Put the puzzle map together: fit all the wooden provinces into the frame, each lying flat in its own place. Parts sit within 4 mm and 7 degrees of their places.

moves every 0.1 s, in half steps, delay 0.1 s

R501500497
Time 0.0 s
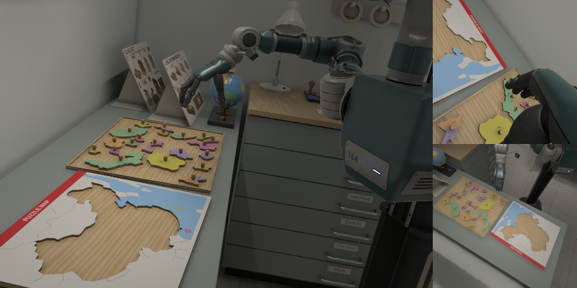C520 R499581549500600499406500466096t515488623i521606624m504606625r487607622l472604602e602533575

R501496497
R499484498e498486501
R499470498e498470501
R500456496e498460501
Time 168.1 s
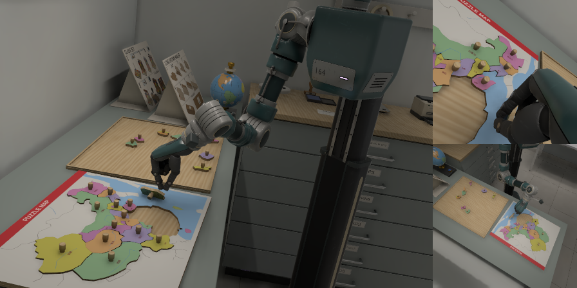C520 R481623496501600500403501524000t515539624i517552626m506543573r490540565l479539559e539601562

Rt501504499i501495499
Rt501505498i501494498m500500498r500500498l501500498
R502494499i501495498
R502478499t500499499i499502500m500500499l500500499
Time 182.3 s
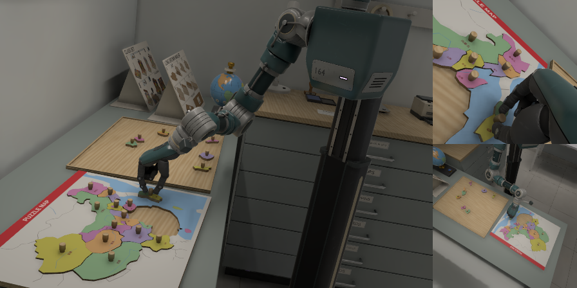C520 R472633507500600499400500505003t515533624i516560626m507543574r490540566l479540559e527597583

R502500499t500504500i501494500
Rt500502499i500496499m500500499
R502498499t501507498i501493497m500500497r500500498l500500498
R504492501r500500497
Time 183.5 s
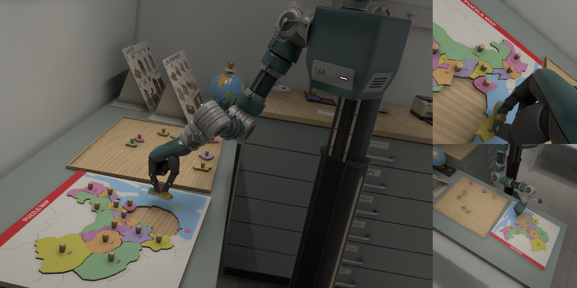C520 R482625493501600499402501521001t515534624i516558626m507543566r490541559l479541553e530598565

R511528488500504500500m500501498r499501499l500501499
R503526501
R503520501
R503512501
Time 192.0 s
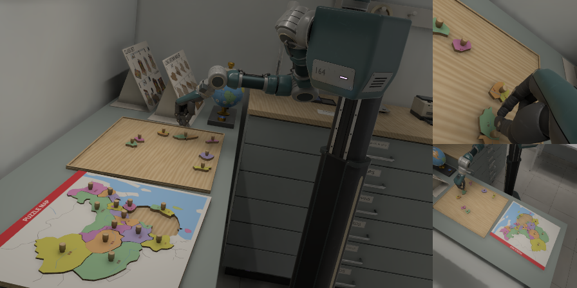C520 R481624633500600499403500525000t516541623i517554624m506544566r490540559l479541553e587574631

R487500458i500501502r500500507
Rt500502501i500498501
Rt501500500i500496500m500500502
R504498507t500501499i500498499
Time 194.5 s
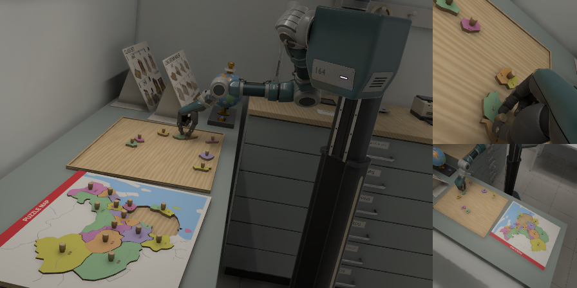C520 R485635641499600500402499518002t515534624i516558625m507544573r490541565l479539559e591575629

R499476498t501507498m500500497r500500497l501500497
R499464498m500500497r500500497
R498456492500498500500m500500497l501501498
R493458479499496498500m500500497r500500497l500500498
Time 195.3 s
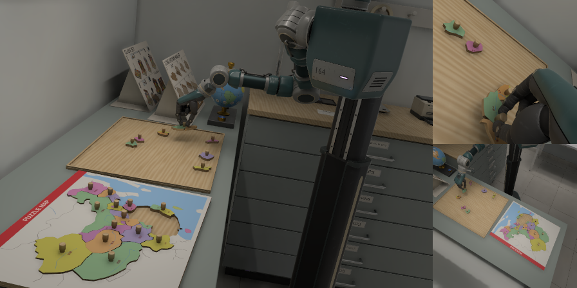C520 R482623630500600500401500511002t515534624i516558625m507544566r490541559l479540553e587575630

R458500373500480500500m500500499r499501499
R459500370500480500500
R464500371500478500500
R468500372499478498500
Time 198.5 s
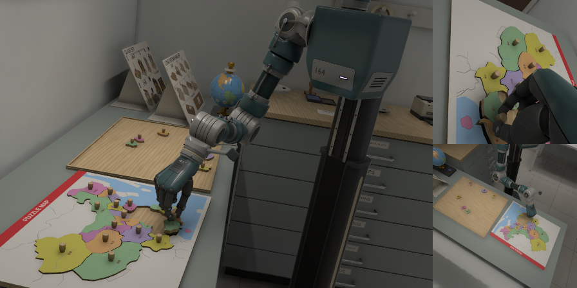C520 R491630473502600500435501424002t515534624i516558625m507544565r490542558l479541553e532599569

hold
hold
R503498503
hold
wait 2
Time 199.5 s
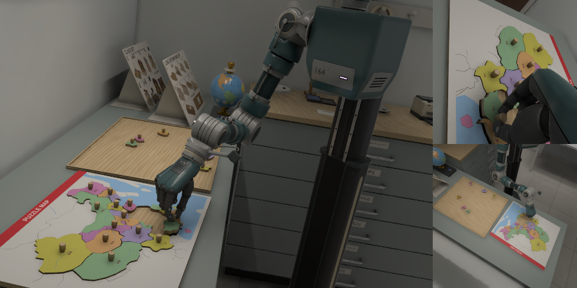C520 R491632474498600499434497425002t515534624i516558625m507544565r490542558l479541553e534600571

R500506500
R498504501
R499502498
R503502497
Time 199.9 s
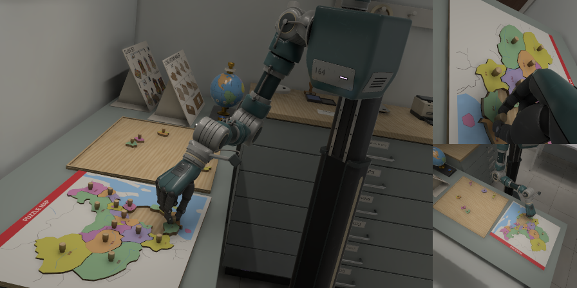C520 R491633474497600499434497425002t515535624i516558625m507544565r490542558l479541553e534600571

R503504497
R504504501
R504504501
R503504501
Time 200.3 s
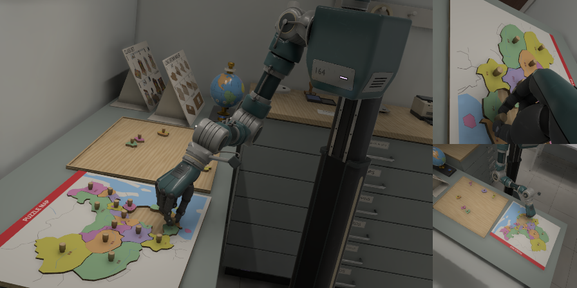C520 R491634474497600498434497425002t515535624i516558625m507544565r490542558l479541553e535600571

hold
R503502501
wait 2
Rt501503499i501497499
R503500501t500499500i500499500
Ri500501500
R502498499t500498500i500502500
R504490499t500498500i500502500
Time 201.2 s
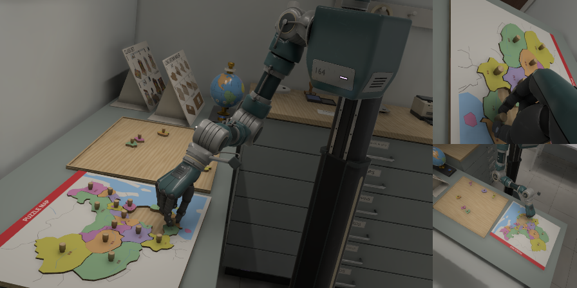C520 R491634474497600498434497425004t515533624i516559625m507544565r490542558l479541553e535600571

R504478499t500497500i499503500
R502464499t500499500
R501456502t500499500i499503500m500499503r500500502l500499502
R498458513t500499500m500498504l501498503
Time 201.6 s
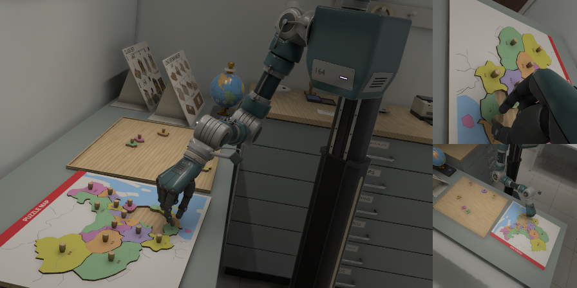C520 R491629474497600498434497425007t515531624i515562625m507544565r490542558l479541553e534600570

R492470530i500502500m500500507r501497504l501497503
R484486557t500498501r501497504l501498503
R476494583r500498503l500500502
R468498604m499500502r500500502l500500502
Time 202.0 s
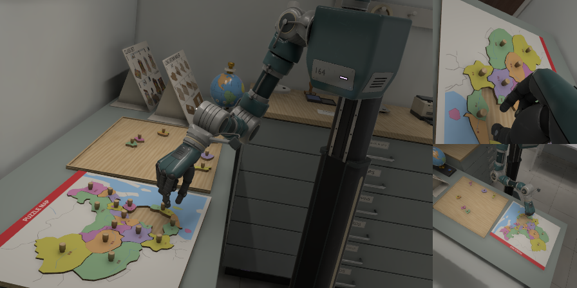C520 R488624483497600499434497425010t515529624i515565625m507543572r491539563l479538557e532599580

R465500616m499500502
R464500620r500501501l500500502
R464498618r500501501
R464498618r500501501l500501501
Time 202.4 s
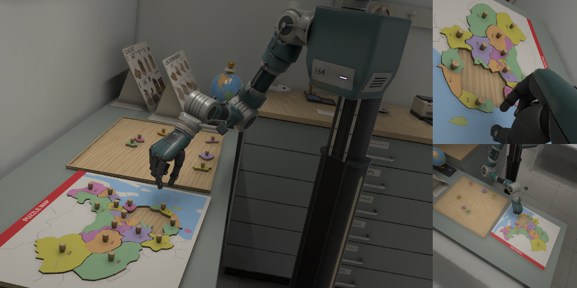C520 R480624508497600498434497425011t515529625i515565625m506543574r490539564l479538559e531592604

R464500618502498499500r500501501
R464500618
R464500620
R466498620
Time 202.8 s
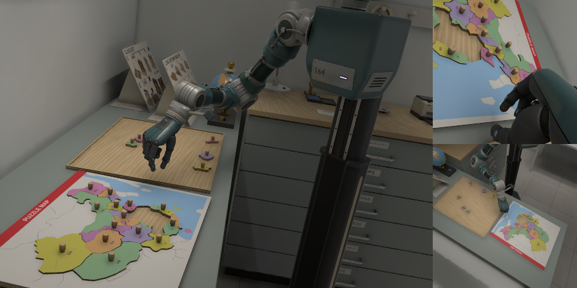C520 R471624534498600499435498424011t515529625i515565625m506543574r490540565l479539559e532579626

R466498618
R464498618
R464500618501498497500
R464500618
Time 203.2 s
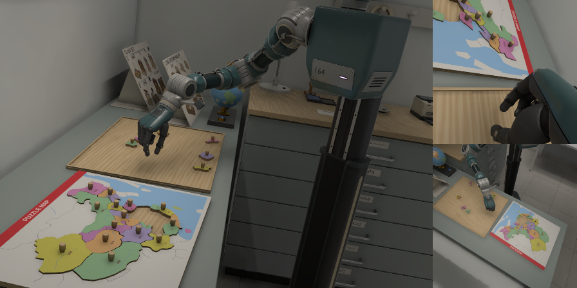C520 R463624560498600499435498424011t515529625i515565625m506543574r490540566l479539559e534562641

R464498618e518454532
R466498618
R466500618
R466500618
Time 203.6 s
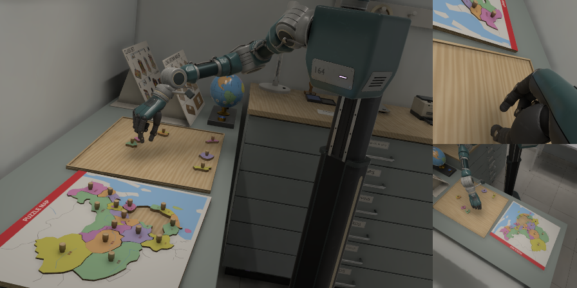C520 R455624586499600499435499424011t515529625i515565625m506543574r490540566l479539559e538555646

R467500615
R470504604
R475510587500498500500
R483514560
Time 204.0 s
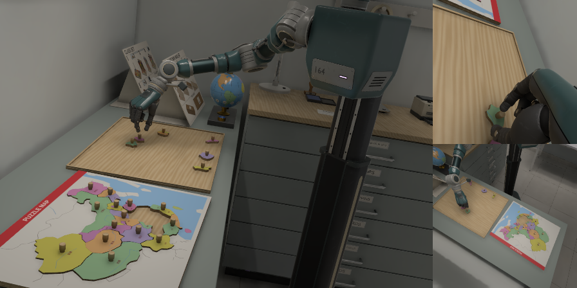C520 R447625610499600499435498424011t515529625i515565625m506543574r490540566l479539559e539556646

R490512535502500499500
R496508514
hold
hold
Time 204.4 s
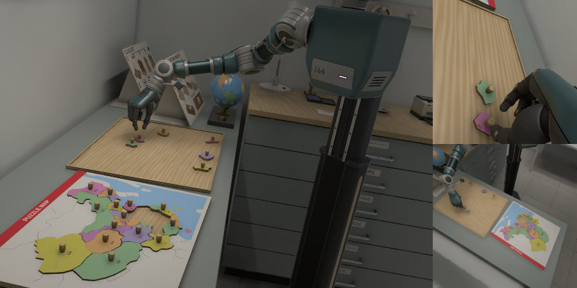C520 R445627617499600499435499424011t515529625i515565625m506543574r490540566l479539559e537557645

hold
hold
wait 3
R503510497499500498500
R503520495
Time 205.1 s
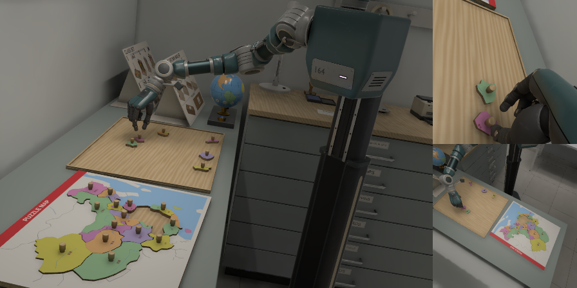C520 R445628617500600499435499424011t515529625i515565625m506543574r490540566l479539559e537557644

R501526496
R501528497t500504500i500498500
R502522499t500506500i500495500
R502512499t500506500
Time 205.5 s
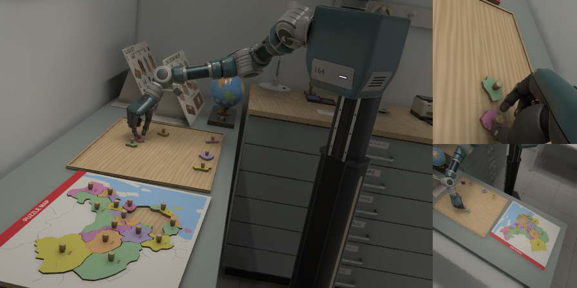C520 R445634617500600499435500424007t515532625i516563625m506543574r490540566l479539559e536560642

Rt500506500i500495500
Rt500506500i501495500
Rt500502499i500498499
Rt500506498i501495498m500500499r500500499l500500499
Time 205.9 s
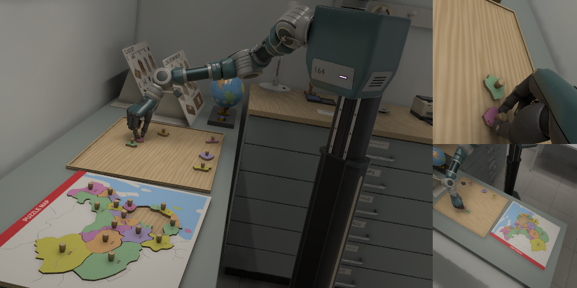C520 R445635617500600499435499424002t515535625i516560626m506544574r490540566l479539559e536561642

R502498499t501508497i501493497m500500497r500500497l501500497
R502490499i501493498
R501478497i501493498m500500497r500500497l501501497e496486508
R501464497m500500497r499500497l500500498
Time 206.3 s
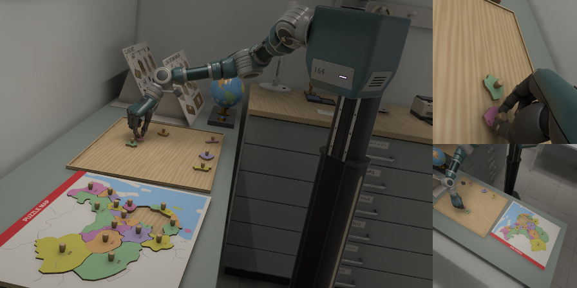C520 R445633617500600499435499424001t515536624i516559625m506544571r491540562l479539556e536559643

R503456497m500500497l500500498
R506458486m500500497r500500497l500500498
R509466468500502500500
R516480443500506500500m500500497r500501498l500501498
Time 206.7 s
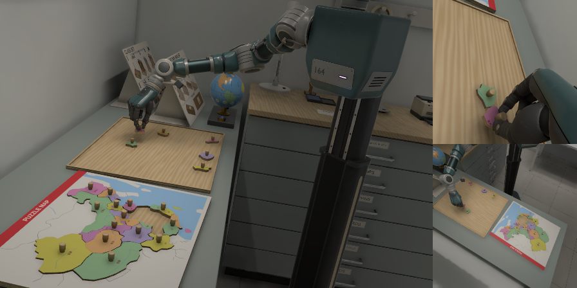C520 R446625614500600499435499424001t515536624i516559625m506544568r490540559l479540554e538555646

R521492420500508500500
R525500400500510500500e493486504
R527500387500510500500m500500498r500501499l500501499e484486501
R531498384500512500500e479500494
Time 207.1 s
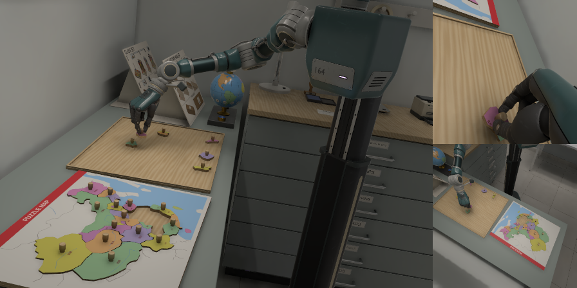C520 R451624594500600500430500428001t515536624i516559625m506544565r490541558l478541552e537552647

R531498384500512500500e479518486
R531498384500512500500e478534476
R529500384500512500500e480552464
R529500384498512501500e483566453
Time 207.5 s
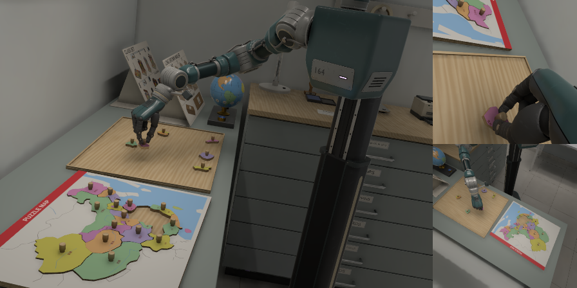C520 R458624569501600500424500435001t515536624i516559625m506544564r490542557l478541552e533560642

R531500384497512499500e484574442
R531500384499512498500
R531498384500512500500
R531498385500512500500
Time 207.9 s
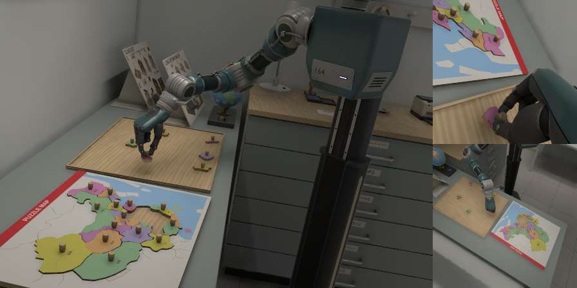C520 R464624543501600499419501442001t515536624i516559625m506544564r490542557l478541552e529576627

R531500385500512500500
R531500385500512500500
R531500384500510500500
R531500385500510500500
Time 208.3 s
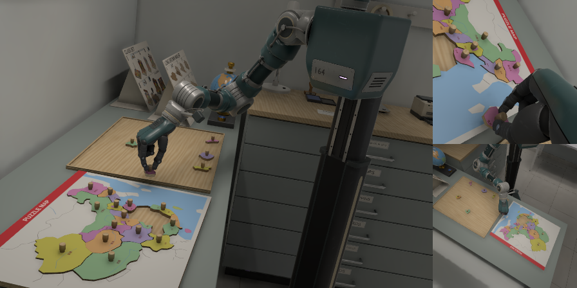C520 R470624518501600500414501449001t515536624i516559625m506544564r490542557l478541552e527590605

R533500385500512500500
R533498385500512500500
R533498385500510500500
R531500385500510500500
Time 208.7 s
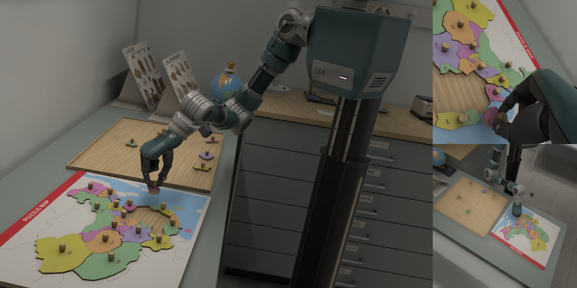C520 R477623493502600500410501456001t515536624i516559625m506544564r490542557l478541552e527597579

R532500387500510500500e496498394
R529498399500510500500e476484415
R524498415499508503500e463476434
R516504443499506503500e466478458
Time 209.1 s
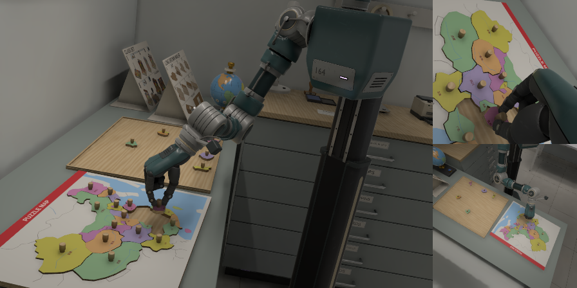C520 R482623471501600500407501463001t515536624i516559625m506544564r490542557l478541552e524595560

R511510467500504500500e474482477
R506520486e487492492
R503528497
R503528501
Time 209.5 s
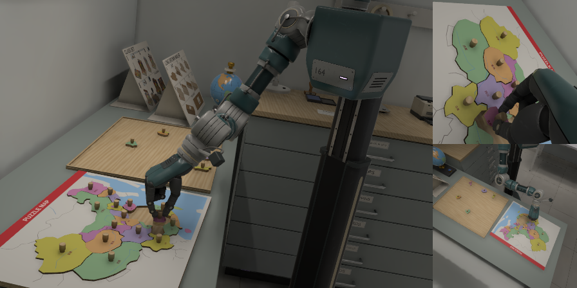C520 R483628467502600500407501464001t515536624i516559625m506544564r490542557l478541552e521593557

R503520501
R504510499
hold
R502500499
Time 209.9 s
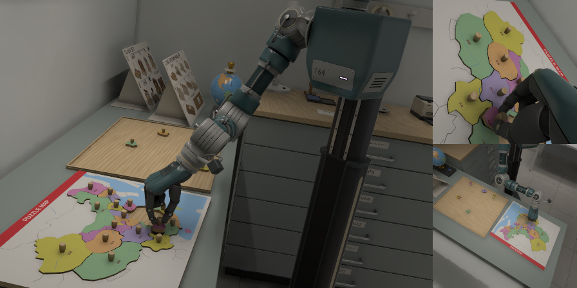C520 R483631467502600500407501464001t515536624i516559625m506544564r490542557l478541552e521593558

hold
hold
hold
R503498501
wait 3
R503502501499504503500
R501506502499506504500
R503508501
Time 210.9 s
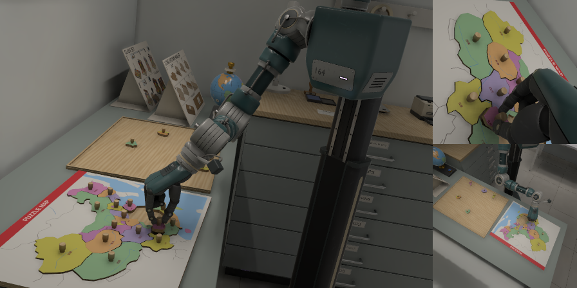C520 R483631467501600499406500466001t515536624i516559625m506544564r490542557l478541552e522594558

R502506499
R501504497
R501504496
R503502497
